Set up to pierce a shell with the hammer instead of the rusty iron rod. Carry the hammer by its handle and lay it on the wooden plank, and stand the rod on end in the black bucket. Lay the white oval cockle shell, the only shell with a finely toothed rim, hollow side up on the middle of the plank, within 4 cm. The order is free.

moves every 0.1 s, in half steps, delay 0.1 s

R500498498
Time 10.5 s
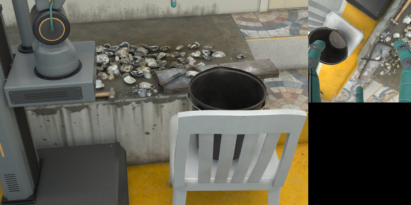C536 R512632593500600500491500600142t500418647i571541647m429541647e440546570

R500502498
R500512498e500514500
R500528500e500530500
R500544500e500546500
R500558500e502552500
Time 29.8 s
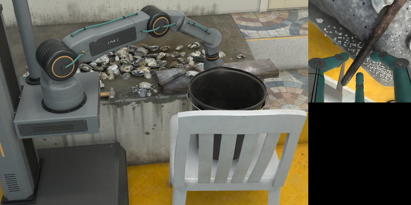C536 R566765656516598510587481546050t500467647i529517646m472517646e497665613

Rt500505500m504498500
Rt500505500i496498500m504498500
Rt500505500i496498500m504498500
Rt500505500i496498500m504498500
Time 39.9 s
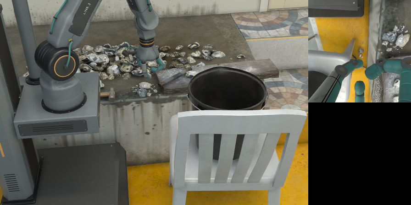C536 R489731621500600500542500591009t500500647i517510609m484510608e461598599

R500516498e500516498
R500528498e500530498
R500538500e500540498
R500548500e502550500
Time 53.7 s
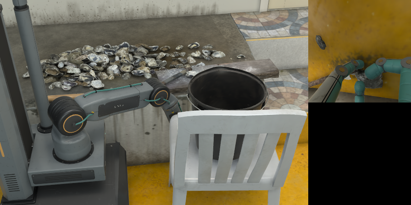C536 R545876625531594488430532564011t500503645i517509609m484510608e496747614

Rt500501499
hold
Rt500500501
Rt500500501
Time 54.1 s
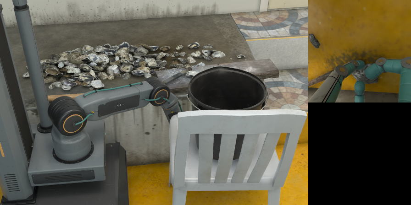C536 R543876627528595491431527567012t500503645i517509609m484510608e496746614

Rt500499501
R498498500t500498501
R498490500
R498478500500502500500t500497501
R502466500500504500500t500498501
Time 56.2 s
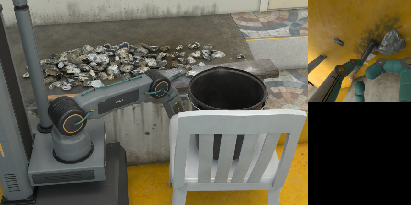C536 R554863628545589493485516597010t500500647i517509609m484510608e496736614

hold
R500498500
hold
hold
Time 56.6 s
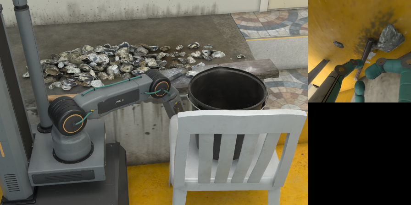C536 R554863628545589493493511599010t500500647i517509609m484510608e497736614

Rt500496502i500501504m499500504
Rt500476507i508505521m491505521
Rt500452508i529517536m471517537
Rt500434501i543525533m457525534
Rt500443494i545526517m455526517
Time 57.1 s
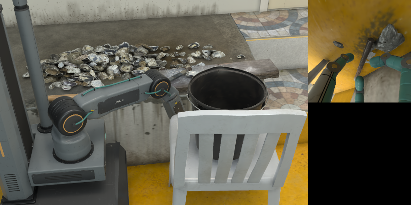C536 R554863628545589493493511599056t500467655i532519638m468519638e497736614

hold
Rt500483494
Ri505503499m495503499
hold
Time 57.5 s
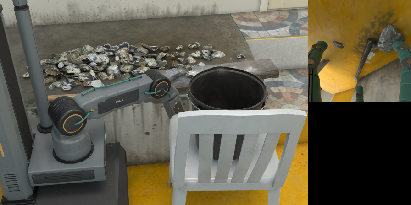C536 R554863628545589493493511599142t500420647i569540647m431540647e497736614

Rt500504500i495497501m505497501
Rt500522506i482489506m505497501
Rt500526507i482489506m505497501
Rt500524505i482489504m505497500
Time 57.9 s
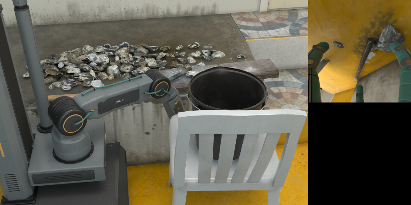C536 R554863628545589493493511599128t500430650i561535650m434538648e497736614

Ri484491502m505497500
Rt500507500i488493501m505497500
Rt500506499i490494499m505497500
Rt500506499i493496499m505497500
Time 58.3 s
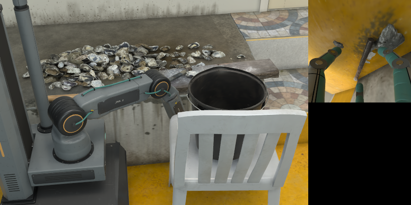C536 R554863628545589493493511599097t500449653i543525653m440535648e497736614

Rt500507498i494497498m505497499
Rt500509497i494497498m505497499
Rt500510496i495497497m504498499
Rt500510496i495497498
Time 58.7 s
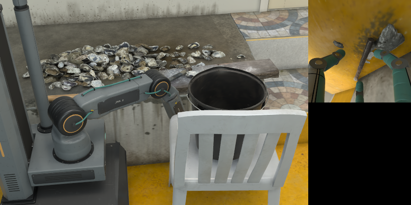C536 R554863628545589493493511599079t500459650i535520651m447531647e497736614

Rt500507497i495497497
Ri495497497
R500498500500502500500
R502500500506510499500
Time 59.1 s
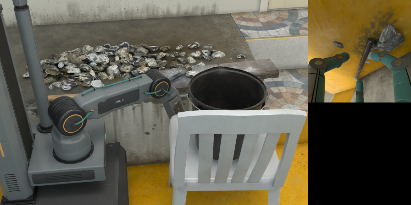C536 R554863628545589493493511599067t500468647i529517647m448530647e497736614

R502504502510520497500
R504508502516528497500
R506508504520534496500
R506510504522536496500
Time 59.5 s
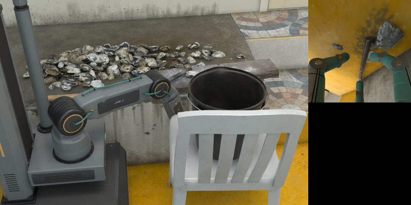C536 R554864629545589494505505600067t500468647i528516646m448530647e496737614

R506510504522536496500
R506512504522536496500
R506514504520536496500
R504518504518530498500
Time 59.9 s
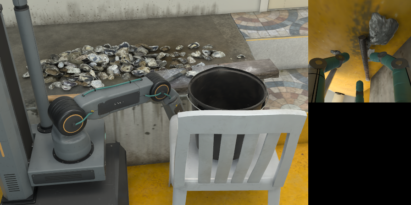C536 R555866629546589495526492596067t500468647i528516646m448530647e497740614

R504520504514522497500
R502520502508512499500
R502520502
R500520500
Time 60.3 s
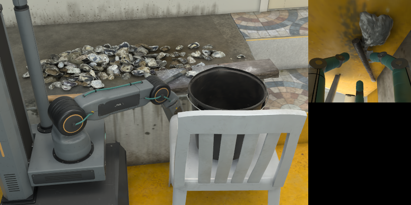C536 R556870630547588496538484591067t500468647i528516646m448530647e497744613

R500520500
R502516500
R500516500
hold
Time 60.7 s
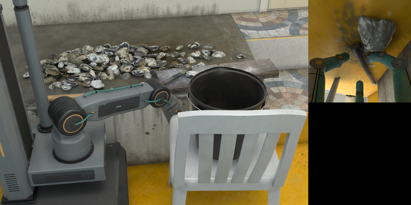C536 R556873630546588496538484591067t500468647i528516646m448530647e496748613

hold
Ri502500501
Ri503501502
Ri504501503
Ri505501503
Rt500511502i501500502
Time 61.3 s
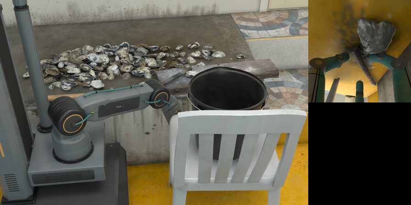C536 R556874630546589496538484591066t500468647i526515646m448530647e496749613

Rt500509503i493496502
Rt500511502i492496502
Rt500515498
Rt500515497
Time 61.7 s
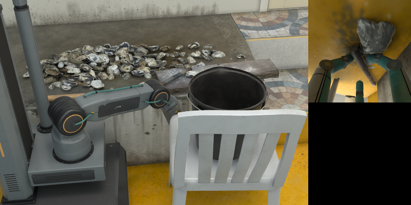C536 R556874630546589497538484591054t500479649i520513648m448530647e496749613

Rt500518495i497497500
Rt500518494i497497501
Rt500519492
Rt500518492i497496500
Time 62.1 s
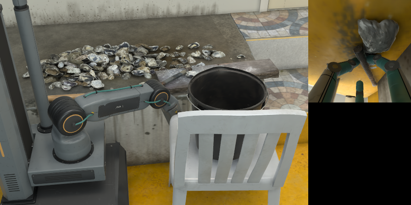C536 R556874630546589496538484591044t500493647i519514649m448530647e496749613

Rt500514491
Rt500510492
Rt500505493
Rt500498496
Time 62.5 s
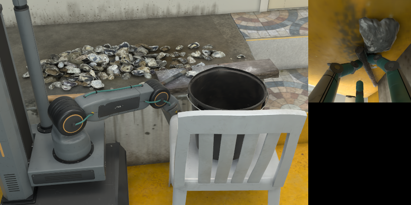C536 R556874630546589496538484591041t500498644i519515650m448530647e496748613

Rt500493499
Rt500491503
Rt500492505
Rt500502502i496497499
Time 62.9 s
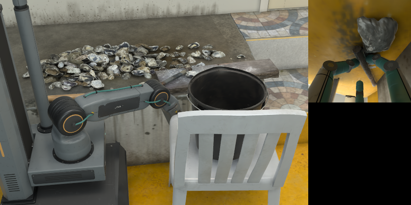C536 R556874630546589496538484591046t500490644i518512650m448530647e496749613

Rt500511499i496497500
Rt500513498i495497500
Rt500513498
Rt500499499i493495500
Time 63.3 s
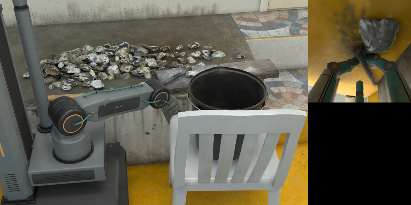C536 R556874630546589496538484591044t500492648i517514650m448530647e496749613

Rt500492498i493494499
Ri493493498
Rt500492497i495494496
Rt500492496i501497497
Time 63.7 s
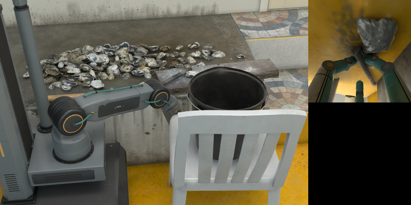C536 R556874630546589496538484591047t500484647i514512651m448530647e496749613

Rt500492496i506500499
Rt500490497i509501499
R500498500t500493502i510503500
Rt500498504i510505502
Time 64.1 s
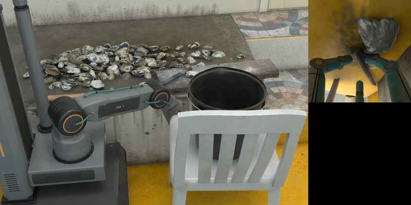C536 R556874630547588496538484591056t500473642i517511648m448530647e496749613

Ri507506504
Rt500502502i499504503
Ri493502502
Rt500501500i491503501
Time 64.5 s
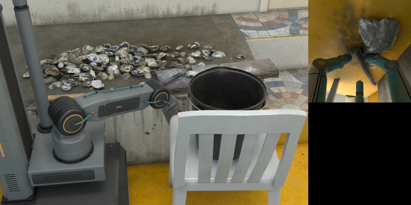C536 R556874630546588496538484591056t500473647i518512649m448530647e496749613

Ri492502501
Ri498501501
Ri505498499
Ri512497499
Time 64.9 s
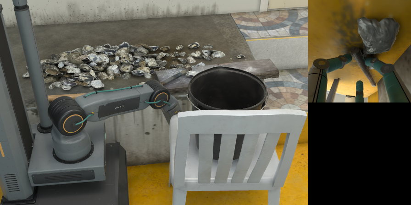C536 R556875630547588496538484591054t500474647i511515650m448530647e496749613

R500498500500502500500
R498500498504504496500i511498499
R496502498509508493500i511499499
R496504498511510491500i510500500
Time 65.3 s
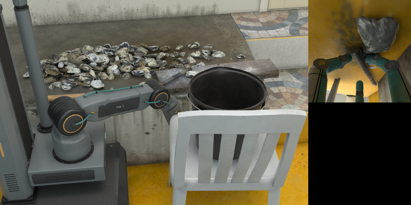C536 R556875630547588496539483590056t500474647i518512648m448530647e496749613

R496504498513512489500i509501502
R494504499513510489500i504501503
R494506499513510489500t500501500i497500502
R494508501513508491500t500501501i491499501
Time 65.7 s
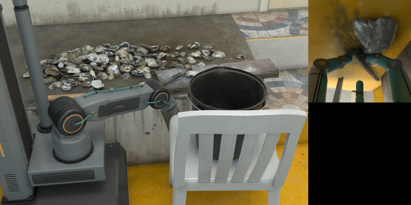C536 R556875630553585499543474586057t500474646i521511647m448530647e496749613

R496508500511508493500i489501501
Rt500500502i494502501
Rt500498502i500502501
Rt500496502i505502500
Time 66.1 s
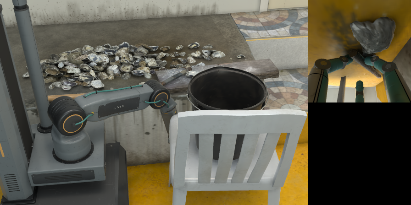C536 R555874629556583501546468583052t500477647i514513649m448530647e496749613

Rt500494502i509501499
Rt500492502i505500500
Rt500494502i502498499
Rt500505501i491493499
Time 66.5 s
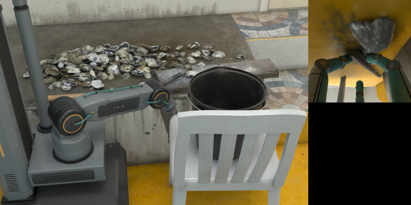C536 R555874629556583501546468583057t500475647i520514649m448530647e496749613

R498510504t500509503
Ri491494499
Rt500505502i490493498
Ri489491496
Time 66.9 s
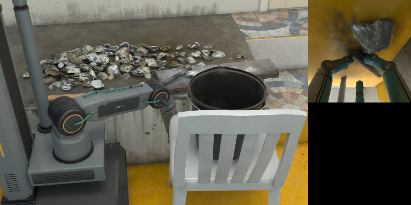C536 R555874629556583500546469583049t500480650i515510650m448530647e496749613

hold
hold
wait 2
R502508502
R502504500502500502500
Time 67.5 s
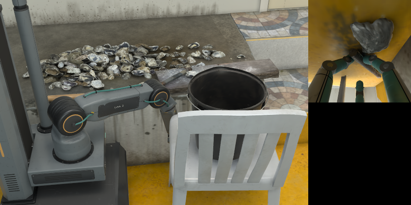C536 R555874629556583500546469583048t500480650i514509650m448530647e496749614

R502498498500502504500
R501494494500504504500
R499490492500510504500t500504499
R499486488501516506500t500506500i490491495
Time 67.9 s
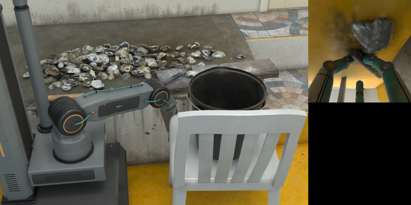C536 R555874629554584499547470583048t500480651i514509650m448530647e496748614

R497486490503520506500t500507500i490492495
R497488490503522506500t500509500
R495490490503522506500
R495490492503522506500i488492495
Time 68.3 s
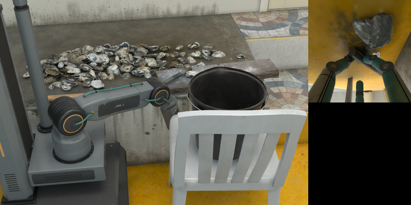C536 R554872627551586494557471577049t500480653i515509651m448530647e496746614

R495490490503522506500
R495490490504524504500
R495492490504524504500
R493492489504524504500
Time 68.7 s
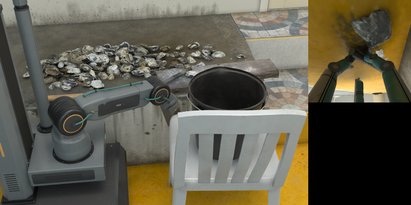C536 R553871625547588490567472568050t500481654i519508652m448530647e496745614

R493494491504522504500
R495494492502520504500
hold
hold
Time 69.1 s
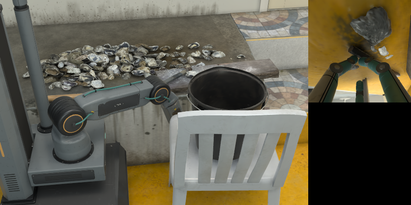C536 R553871623544589486576472559036t500487652i505501647m448530647e496744614

R498500500502500500500
R498498500
hold
R500498500500500500500
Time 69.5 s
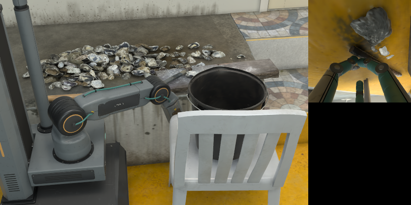C536 R552871623543589486576472558035t500488652i504501646m448530647e496744614

hold
R500498500
hold
R502498504500496500500
R505498512500488500500
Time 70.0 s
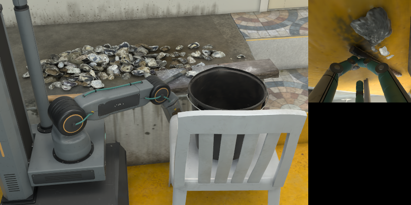C536 R552871623543589486576472558035t500488652i504501646m448530647e496744614

R508496519502480500500
R512496525502476498500
R514496527502474498500
R514496529500472496500
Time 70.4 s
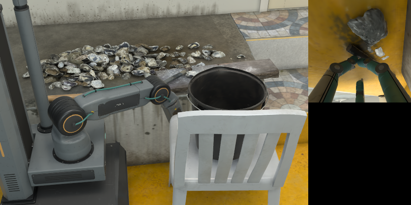C536 R553870626544589490571472565035t500487652i504501646m448530647e497744613

R513496531500472496500
R513496531500472496500
R512500529502474496500
R510504525502478496500
